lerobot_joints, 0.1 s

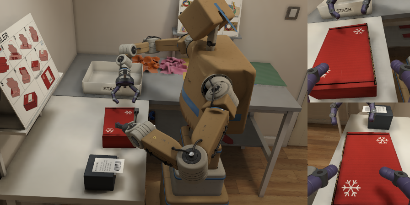R joints 68 43 -68 103 -50 21 149, 384 -59 932, -6 86 -50, 100 5 -4, 62, tips 0 -40 140, 0 39 140. L joints 55 62 -63 119 -39 17 142, 354 122 921, 10 -88 -46, -99 -5 -11, 97, tips 0 58 146, 0 -55 147. Torso joints 444. Base. Camera 352 1181 1680, -7 -85 -52, -100 5 6
{"right_j1.pos": 68.1, "right_j2.pos": 43.3, "right_j3.pos": -67.8, "right_j4.pos": 103.4, "right_j5.pos": -50.4, "right_j6.pos": 20.7, "right_j7.pos": 148.8, "right_grip.pos": 49, "right_thumb_x.pos": 0.0, "right_thumb_y.pos": -39.8, "right_thumb_z.pos": 139.9, "right_index_x.pos": 0.0, "right_index_y.pos": 38.8, "right_index_z.pos": 140.5, "left_j1.pos": 55.3, "left_j2.pos": 61.6, "left_j3.pos": -63.1, "left_j4.pos": 119.0, "left_j5.pos": -39.2, "left_j6.pos": 16.6, "left_j7.pos": 142.1, "left_grip.pos": 77, "left_thumb_x.pos": 0.0, "left_thumb_y.pos": 58.3, "left_thumb_z.pos": 146.2, "left_index_x.pos": 0.0, "left_index_y.pos": -55.3, "left_index_z.pos": 146.7, "t1.pos": 444.5, "forward.pos": 0.0, "left.pos": 0.0, "turn_left.pos": 0.0}

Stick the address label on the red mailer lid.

{"right_j1.pos": 71.0, "right_j2.pos": 41.7, "right_j3.pos": -68.4, "right_j4.pos": 100.4, "right_j5.pos": -52.7, "right_j6.pos": 20.1, "right_j7.pos": 148.6, "right_grip.pos": 44, "right_thumb_x.pos": 0.0, "right_thumb_y.pos": -37.0, "right_thumb_z.pos": 135.5, "right_index_x.pos": 0.0, "right_index_y.pos": 34.3, "right_index_z.pos": 133.4, "left_j1.pos": 53.6, "left_j2.pos": 66.9, "left_j3.pos": -62.2, "left_j4.pos": 121.6, "left_j5.pos": -36.7, "left_j6.pos": 17.7, "left_j7.pos": 136.8, "left_grip.pos": 65, "left_thumb_x.pos": 0.0, "left_thumb_y.pos": 52.8, "left_thumb_z.pos": 146.2, "left_index_x.pos": 0.0, "left_index_y.pos": -43.8, "left_index_z.pos": 146.7, "t1.pos": 444.4, "forward.pos": 0.0, "left.pos": 0.0, "turn_left.pos": 0.0}
